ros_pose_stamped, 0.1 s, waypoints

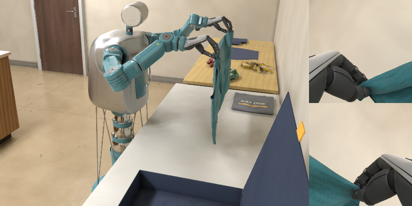R 579 -302 532, 78 1 -62, 62 1 78, 1, tips 11 37 124, 21 51 125, 4 54 128. L 575 303 533, 78 0 -62, -62 0 -78, 3, tips 11 -36 125, 22 -51 126, 5 -55 127. Base. Camera 745 -1740 890, -27 88 -39, 95 30 1
right_pose: {position: {x: 0.5788, y: -0.3020, z: 0.5317}, orientation: {x: 0.633, y: 0.641, z: 0.307, w: 0.306}}
right_gripper: {position: 0.0005}
right_thumb: {thumb_x: 0.0110, thumb_y: 0.0368, thumb_z: 0.1243}
right_index: {index_x: 0.0207, index_y: 0.0506, index_z: 0.1250}
right_middle: {middle_x: 0.0040, middle_y: 0.0539, middle_z: 0.1281}
left_pose: {position: {x: 0.5752, y: 0.3028, z: 0.5332}, orientation: {x: -0.637, y: 0.637, z: -0.305, w: 0.308}}
left_gripper: {position: 0.0025}
left_thumb: {thumb_x: 0.0111, thumb_y: -0.0358, thumb_z: 0.1249}
left_index: {index_x: 0.0221, index_y: -0.0514, index_z: 0.1260}
left_middle: {middle_x: 0.0047, middle_y: -0.0553, middle_z: 0.1269}
base: {forward: 0.0000, left: 0.0000, turn_left: 0.000}

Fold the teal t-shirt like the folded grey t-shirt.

right_pose: {position: {x: 0.5798, y: -0.3027, z: 0.5356}, orientation: {x: 0.633, y: 0.638, z: 0.310, w: 0.310}}
right_gripper: {position: 0.0000}
right_thumb: {thumb_x: 0.0179, thumb_y: 0.0680, thumb_z: 0.1105}
right_index: {index_x: 0.0192, index_y: 0.0332, index_z: 0.1167}
right_middle: {middle_x: 0.0052, middle_y: 0.0394, middle_z: 0.1202}
left_pose: {position: {x: 0.5764, y: 0.3036, z: 0.5372}, orientation: {x: -0.636, y: 0.634, z: -0.309, w: 0.312}}
left_gripper: {position: 0.0000}
left_thumb: {thumb_x: 0.0186, thumb_y: -0.0687, thumb_z: 0.1099}
left_index: {index_x: 0.0184, index_y: -0.0291, index_z: 0.1149}
left_middle: {middle_x: 0.0049, middle_y: -0.0424, middle_z: 0.1201}
base: {forward: 0.0006, left: 0.0003, turn_left: 0.000}
